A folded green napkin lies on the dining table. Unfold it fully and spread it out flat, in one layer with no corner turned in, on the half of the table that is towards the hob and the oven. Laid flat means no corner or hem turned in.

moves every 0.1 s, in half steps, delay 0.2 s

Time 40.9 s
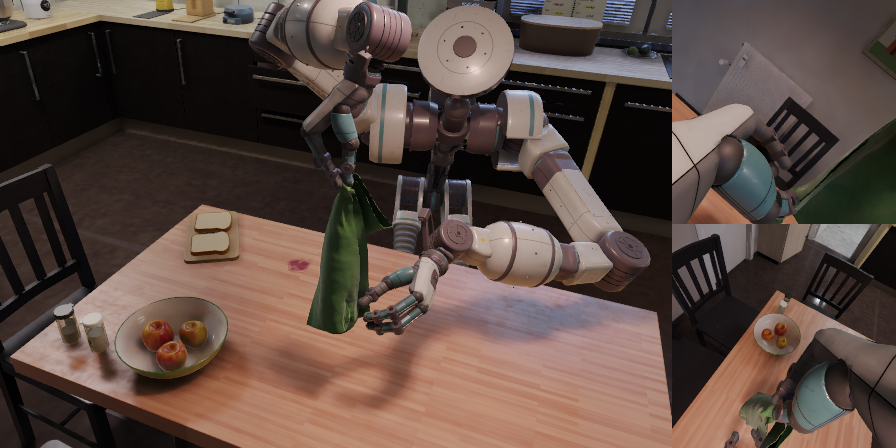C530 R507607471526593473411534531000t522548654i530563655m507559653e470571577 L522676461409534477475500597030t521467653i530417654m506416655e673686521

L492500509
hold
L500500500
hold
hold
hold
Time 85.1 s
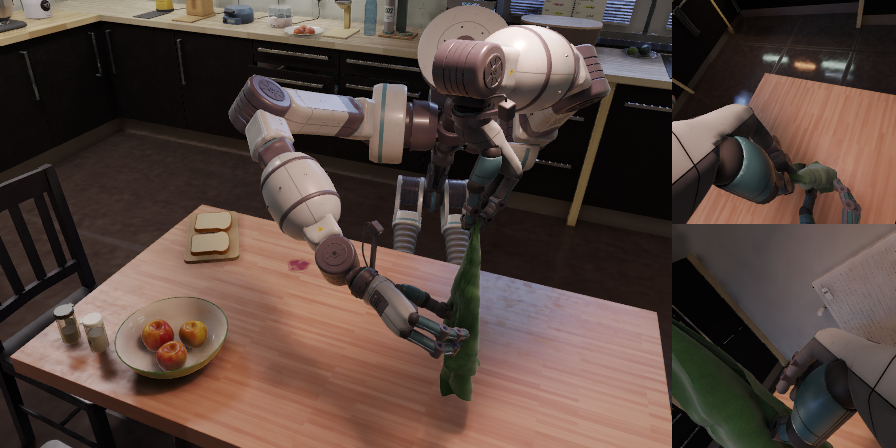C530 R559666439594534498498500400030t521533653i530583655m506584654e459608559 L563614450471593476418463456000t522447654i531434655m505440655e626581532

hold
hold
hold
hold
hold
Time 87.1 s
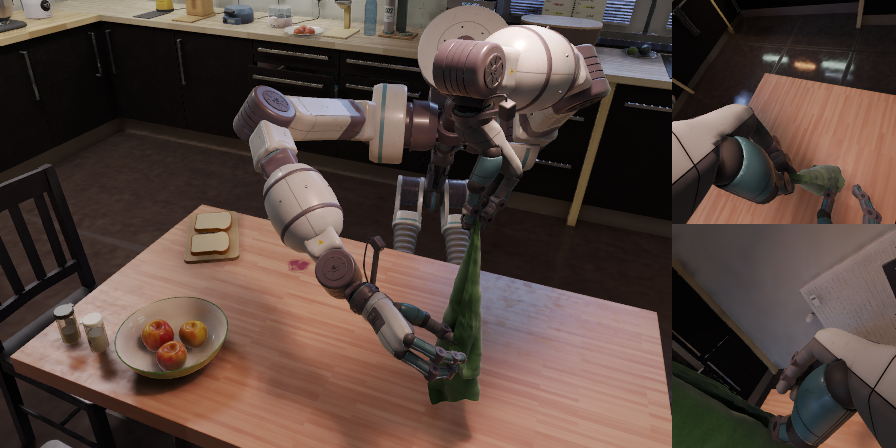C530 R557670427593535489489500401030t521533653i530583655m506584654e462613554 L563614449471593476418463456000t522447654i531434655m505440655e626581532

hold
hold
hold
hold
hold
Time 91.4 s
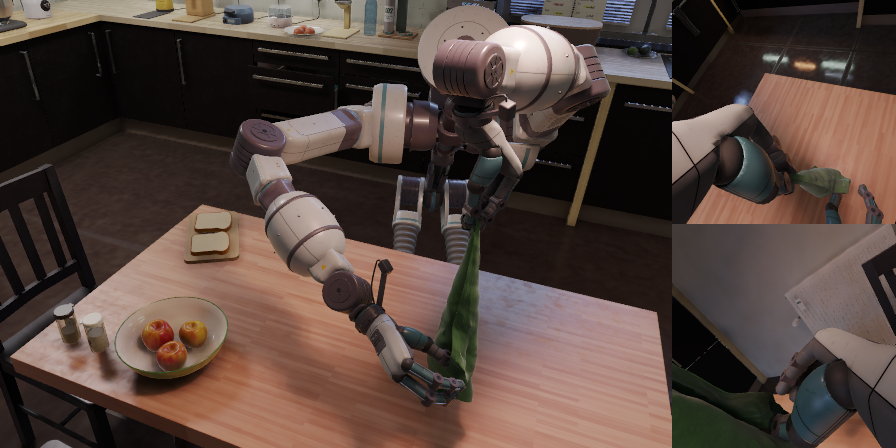C530 R558681424592534481479500402023t521536653i530579655m506580654e456633553 L563614450471593476418463456000t522447654i531434655m505440655e626581532

R504500507t500504500i500494500m500495500
R504500507t500506500i500494500m500494500
R502500508t500506500i500494500m500494500
R502500506t500505500i500494500m500494500
R502500506t500506500i500493500m500494500
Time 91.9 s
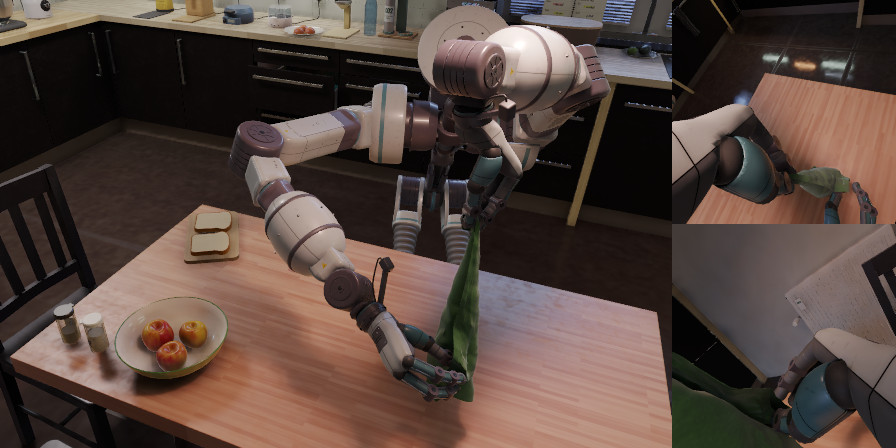C530 R558681425592534481479500402011t522541654i530571655m506574655e455634554 L563614450471593476418463456000t522447654i531434655m505440655e626581532

Rt500506499i500493499m500494499
R501500502t500506500m500494500
Rt500507500m500494500
Rt500504499i500495499m500499500
Rt502519493i499486495m501495497
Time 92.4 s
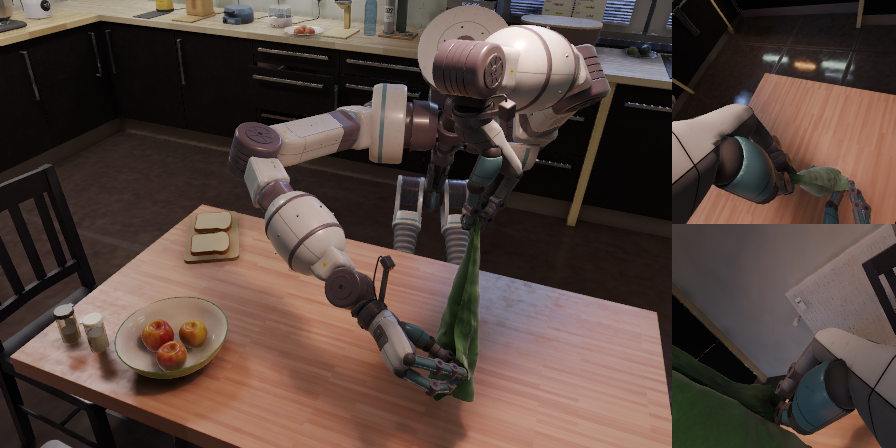C530 R559681426592534481479500402000t521547654i530564655m506564655e454635555 L563614450471593476418463456000t522447654i531434655m505440655e626581532

Rt504533486i498477490m501491495
Rt506542479i497470485m501487493
hold
R500500500498502501500i497472486m501494496
R497498499499502503500 L503500497499506498500
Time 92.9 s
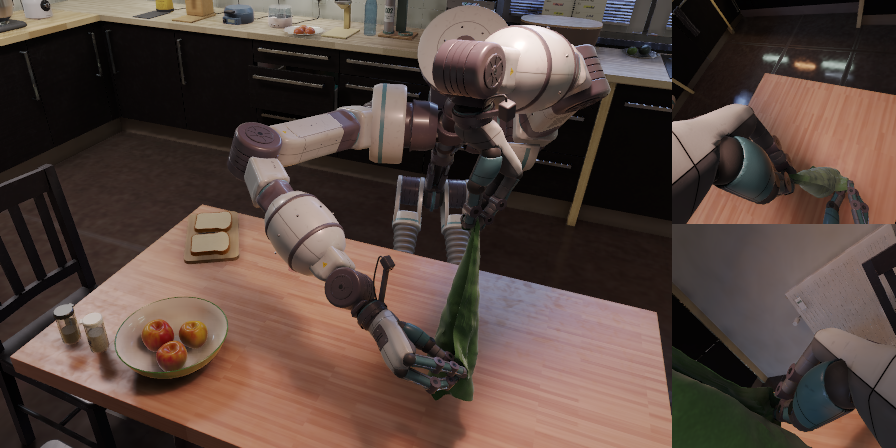C530 R559681426592534481479500402000t521551653i531563655m506555651e454635555 L563614450471593476418463456000t522447654i531434655m505440655e626581532

R491494499499504504500 L506500492496512495500
R491486497501504508500 L509500489494518494500
R487488498500506513500 L513500487491522492500
R486482496499508515500 L514500485491528490500
R480484496499510517500 L517502480488534489500
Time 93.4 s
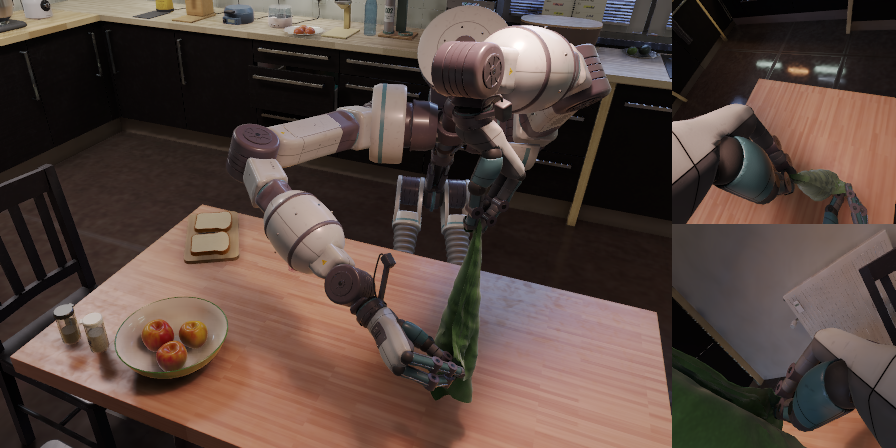C530 R557680426590537478477499403000t521551653i531563655m508556651e453635556 L564614448472593476414464463000t522447654i531434655m505440655e627580533

R479480494499510517500e496468508 L516502478487536487500
R479478494499512517500 L518500477487536487500
R482476497500512519500 L518500477487536487500e528484510
R480478498500510519500 L518500477487536487500e531484511
R480474498499508517500 L518502477488536489500e542496501
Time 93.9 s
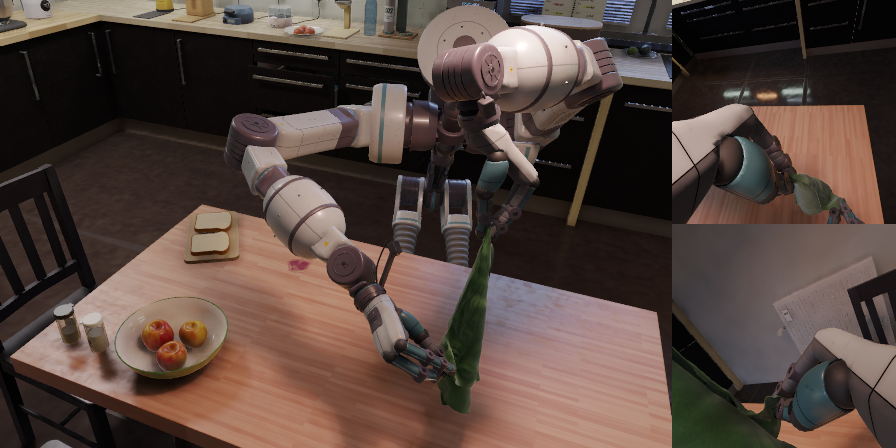C530 R552676424581550470468494405000t521551653i531563655m508556651e452628558 L568615443475594476404473495000t521447654i531434655m505440655e634577534

R480478498499506515500 L518502477486536490500e552508492
R481478500499506515500 L520506477486536490500e558518485
R481476500499504515500 L517508475487536487500e554524485
R479472500499504515500 L517508474489536487500e551530481
R475472502499504515500 L515510470490536489500e547530483
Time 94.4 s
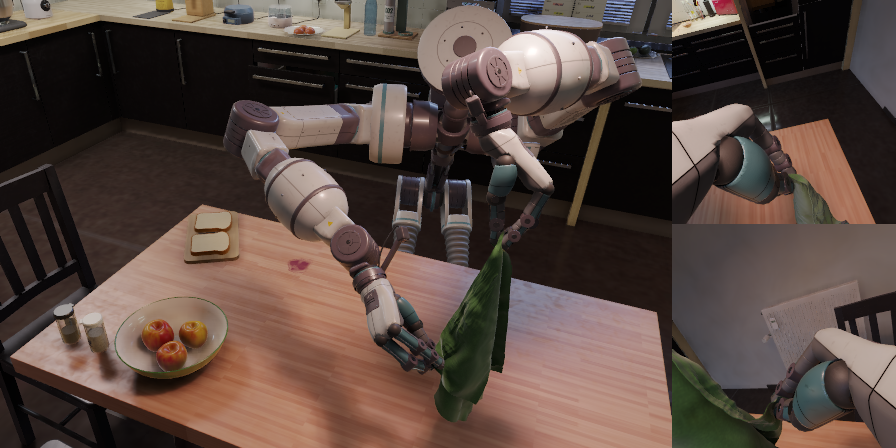C530 R547670424571560465464489408000t521551653i531563655m508556651e453620560 L573616437476594474405484528000t521447654i531434655m505440655e646579532

R478470503497506516500 L515514468490536489500e544524488
R478470503497506518500 L513514468490536489500e543524490
R478468503499504517500 L514514470489536487500e546534485
R478468503499504517500 L514516470489536487500e547542483
R478472503499504517500 L515516470490536489500e549546482
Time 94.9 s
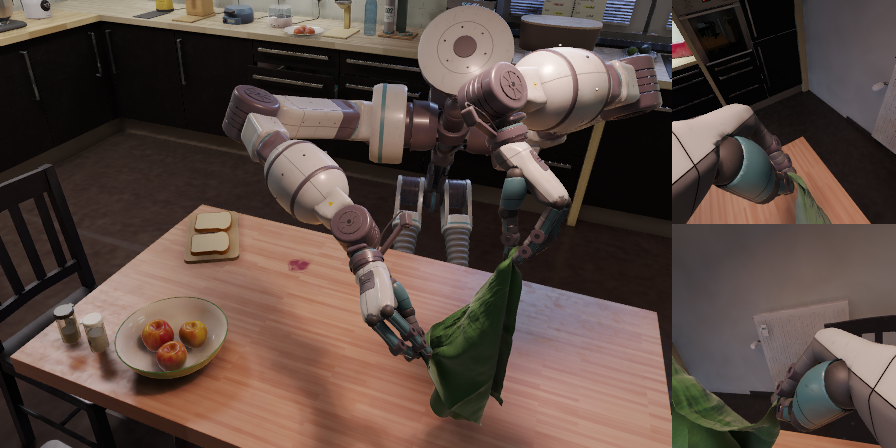C530 R541664424562568461462482409000t521551653i531563655m508556651e453613563 L576618430479594473416497554000t521447654i531434655m505439655e654584529

R478472503501504516500 L513516468490536489500e546538487
R475470500501504516500 L513516468490536489500
R477468501501504516500 L511514469489536487500
R477472501500504519500 L509516470489538487500
R477468501499502517500 L508516468490538489500
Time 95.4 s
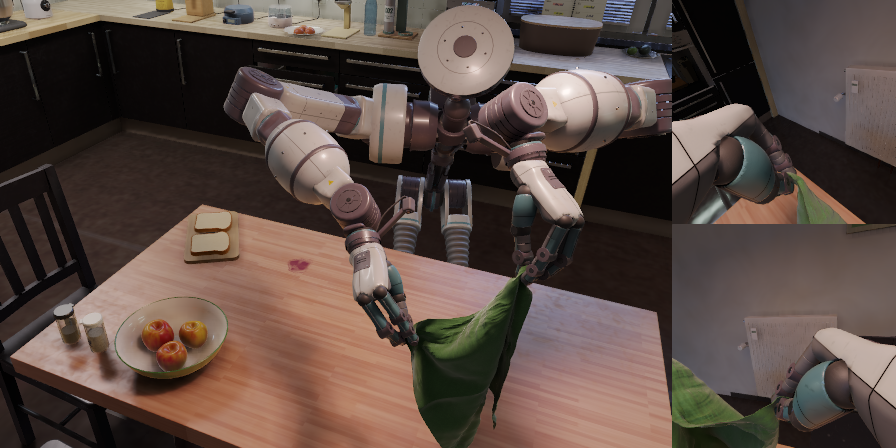C530 R534656424549576458462476411000t521551653i531563655m508556651e455602566 L580622421482594472440512579000t521447654i531434655m505439655e667595526

R477472499501504516500e508474510 L510516467492536488500e532520500
R479470500501504516500e502490506 L508518468492536488500e527518500
R481470500502504518500e499496504 L505516469492538488500e525520498
R479468500502504518500 L506516467492538488500e524522496
R480468498502504520500e513476502 L506516467492536488500
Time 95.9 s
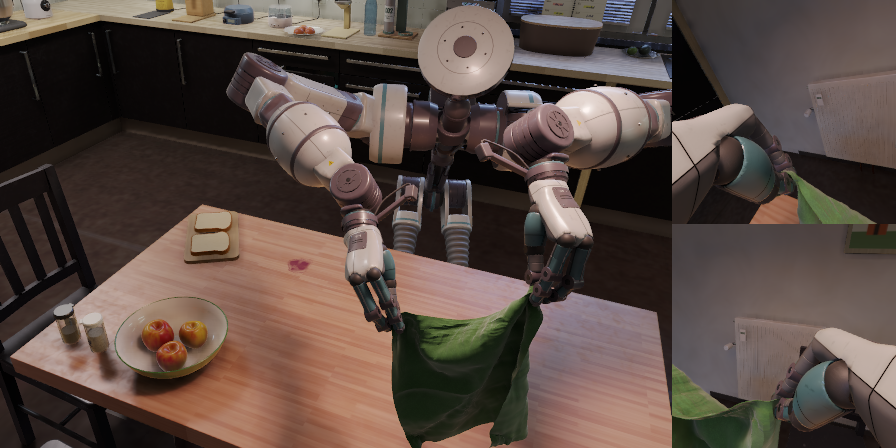C530 R528650425538582457463471412000t521551653i531563655m508556651e457597568 L582626414484594471467523592000t521447653i531434655m505439655e672598525

R484466497506506523500e515484495 L506516467492536488500
R482468497511508526500e519490487 L507518468492536488500
R484468497512510525500e522492482 L506518467492538488500
R484468497511510526500e523494480 L504518467492536488500
R489470497511508526500e524496477 L503516470494534487500
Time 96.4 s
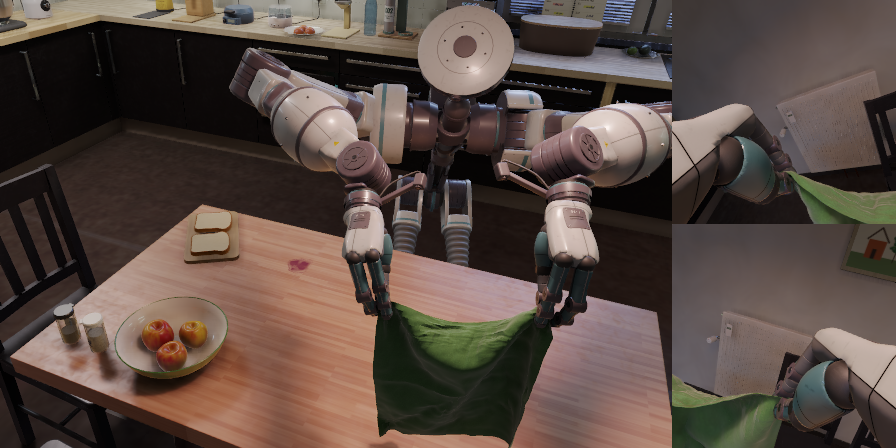C530 R522641425518590460465468412000t521551653i531563655m508556651e460593567 L584630405487594469504531595000t521447653i531434655m505439655e677606524

R488476495510508524500e525496479 L503514476494528489500
R491480497508506518500e522494484 L502510480496524493500
R493486498506504513500 L502508487496516495500
R496488499502502508500 L503504491497510497500
R498494501501502504500
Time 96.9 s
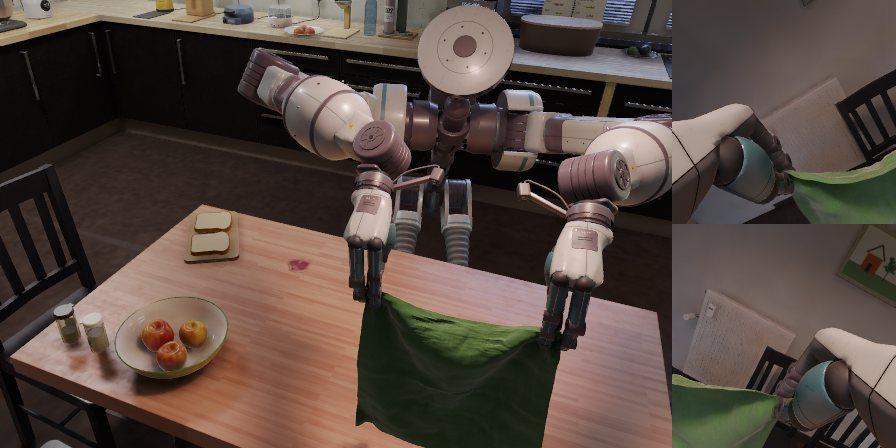C530 R519636424499594467465469412000t521551653i531563655m508556651e465593563 L584634399488594469530534589000t521447653i531434655m505439655e677610522

L500500500
hold
hold
hold
hold
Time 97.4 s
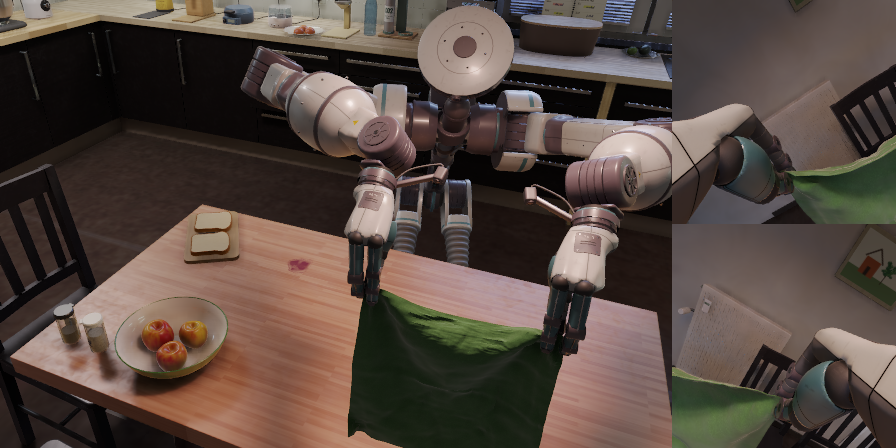C530 R518634424495595468465469412000t521551653i531563655m508556651e466591563 L585634398488594468534534588000t521447653i531434655m505439655e677612521

hold
hold
hold
hold
hold
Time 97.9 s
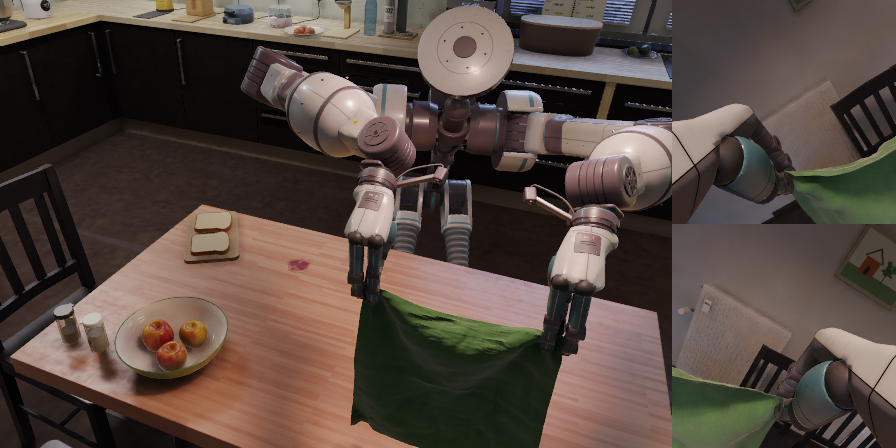C530 R518634424495595468465469412000t521551653i531563655m508556651e466591563 L585634398488594468534534588000t521447653i531434655m505439655e677612521

hold
hold
hold
hold
hold
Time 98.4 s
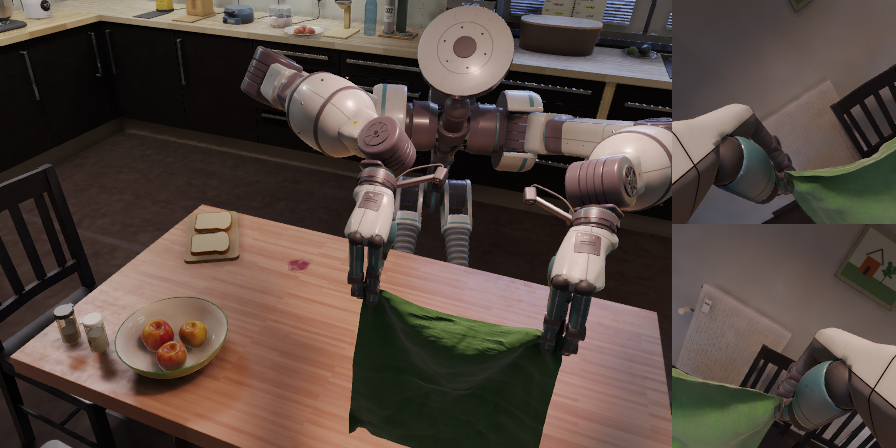C530 R518634424495595468465469412000t521551653i531563655m508556651e466591563 L585634398488594468534534588000t521447653i531434655m505439655e677612521

hold
hold
hold
hold
hold
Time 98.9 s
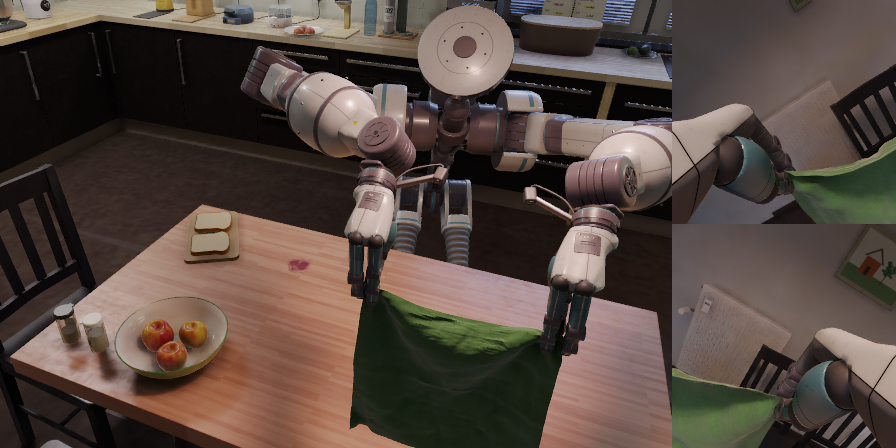C530 R518634424495595468465469412000t521551653i531563655m508556651e466591563 L585634398488594468534534588000t521447653i531434655m505439655e677612521

R501508504e495508497 L503508503
R503516510503500501500e490518495 L505518509502502499500
R505530515504500505500e485528494 L509530514
R507538521504498507500e487522498 L511538520504504501500
R510552530504498507500e486516502 L517548528506504500500
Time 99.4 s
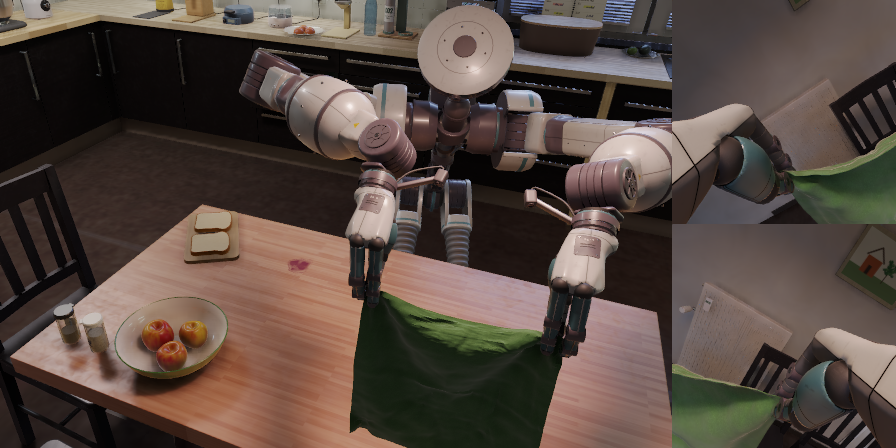C530 R518637426494595469465469411000t521551653i531563655m508556651e464594562 L585637399488594469535534588000t521447653i531434655m505439655e679613522

R512556538506498506500 L520554536506506498500
R518564549506496504500 L524562547506508498500
R520566556505492503500 L526568555504508499500
R522568562506492500500 L528568560504508499500e562522522
R524566566506492498500 L525566565506508498500e561518526
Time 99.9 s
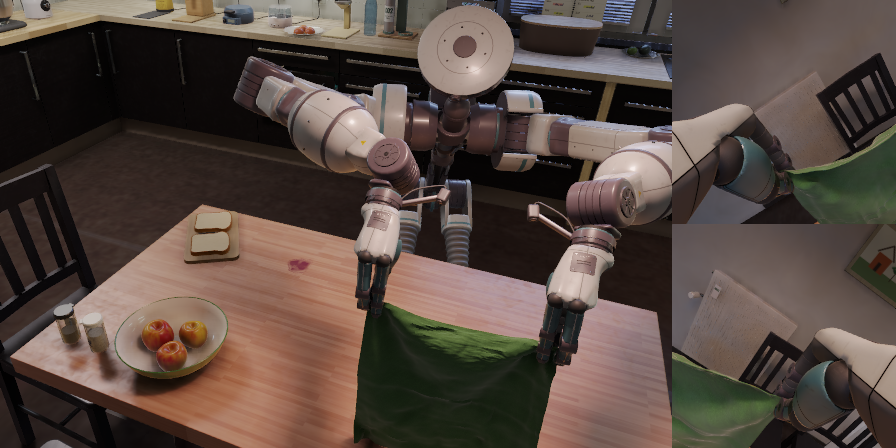C530 R522652436491596472470471409000t521551653i531563655m508556651e460598564 L591652409488595473539530587000t521447653i531434655m505440655e691619525

R524564566506492498500 L528564567506510498500e559520527
R524566566504490499500 L528566567506510498500e557528526
R525568565506492498500 L527566565506510498500e553524527
R527568565506492498500 L527566563508508498500
R525566565506492498500 L527564565506508498500
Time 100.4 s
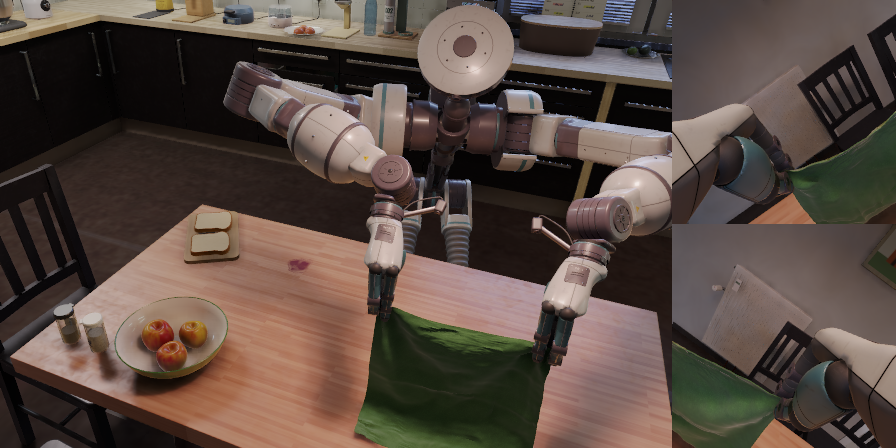C530 R528669453494597475476474406000t521552653i531563655m508556651e453603569 L597669426487596477546526585000t521447653i531434655m505440655e707624532

R525564565506490498500e477526512 L526564567506510498500
R526562567504490499500e480528509 L528564567505510496500
R527562569504490501500e482524508 L528562567505512496500
R527560569504488501500e483524507 L529560569504512499500
R527560571506488498500 L529560570504512499500
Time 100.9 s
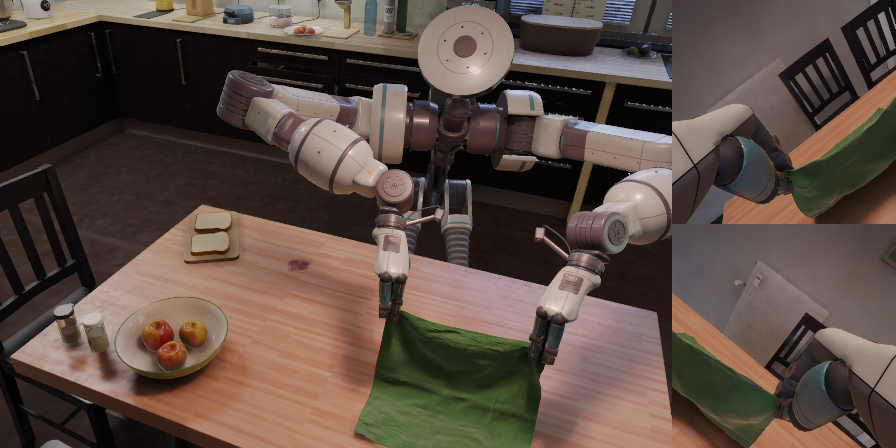C530 R535685470496597478484477404000t521552653i531563655m508556651e448609571 L604685443488598481554522581000t521447653i531434655m505440655e719631540

R527560571506488498500 L529560570506512498500
R527560571506488498500 L527558571506512498500e542520539
R529560569504488501500 L527560571504512499500e538518538
R527558569504490501500 L529558569504512499500
R525552563504490499500 L527554563503510497500
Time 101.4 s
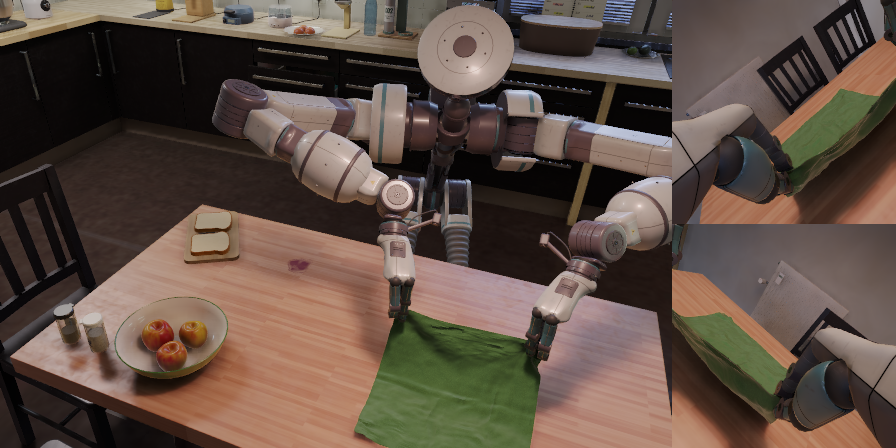C530 R542700488499598481493481402000t521552653i531563655m508556651e444615572 L611700461488598485562519576000t521447653i531434655m505440655e730637550

R523548558504490499500 L523546558503510497500
R519540546504492499500 L518540549504508499500
R515534539504494501500 L515534539504506499500
R512526530504496501500 L511526528504504499500
R509518520 L509518520e508500510
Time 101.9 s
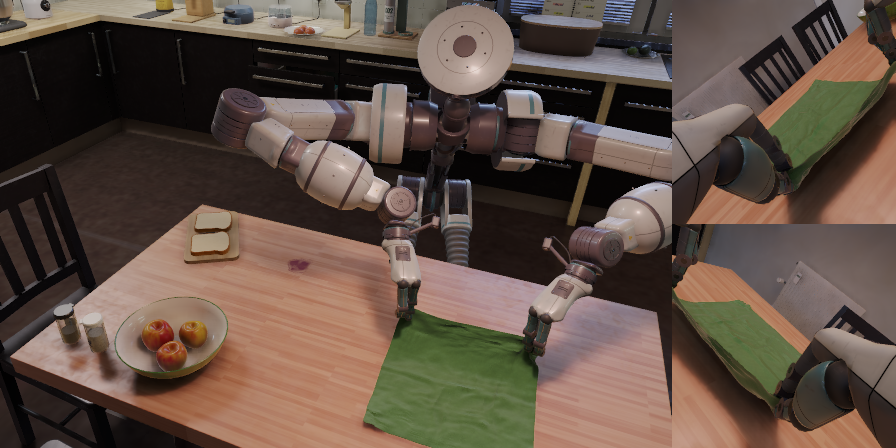C530 R547711501500599483500483401000t521552653i531563655m508556651e444620571 L616711474488599488567517572000t521447653i531434655m505440654e738642558

R503508510502498499500 L504508511502502499500
hold
hold
hold
hold
